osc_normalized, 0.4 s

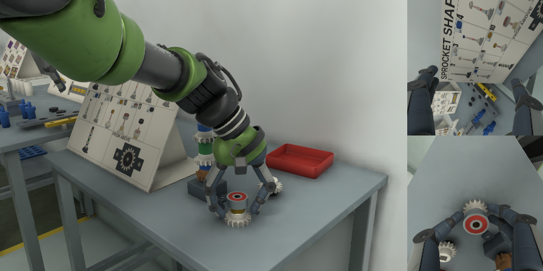R 302 -262 28, 0 4 -100, -51 86 3, 44, tips 0 -31 145, 12 31 146, -12 31 147. L 403 220 263, 69 0 -72, -72 0 -69, 126, tips 0 75 145, 12 -74 147, -12 -74 147. Base. Camera -205 -493 350, 82 48 -32, 49 -87 -4

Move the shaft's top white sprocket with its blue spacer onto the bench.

[0.033, 0.076, 0.422, -0.015, -0.004, 0.070, 0.30, 0.000, -0.035, 0.008, 0.000, 0.019, 0.010, 0.000, 0.018, 0.004, 0.000, 0.000, 0.000, 0.000, 0.000, 0.000, -1.00, 0.000, 0.000, 0.000, 0.000, 0.000, 0.000, 0.000, 0.000, 0.000, 0.000, 0.000, 0.000]
